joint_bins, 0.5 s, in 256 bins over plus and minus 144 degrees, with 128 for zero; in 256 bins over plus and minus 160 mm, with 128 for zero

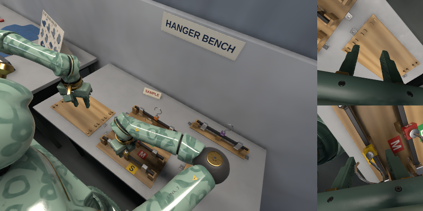R joints 109 26 -101 128 -118 95 -4, 355 -72 114, 0 0 -100, 97 -26 0, 56. L joints 132 52 -108 131 140 -100 136, 374 201 210, 0 0 -100, -50 87 0, 40. Torso joints 266. Base. Camera 168 -259 751, 60 26 -76, 53 -83 14

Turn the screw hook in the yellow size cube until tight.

129 128 127 128 129 126 116 130 128 128 128 128 128 128 128 93 128 128 128 128
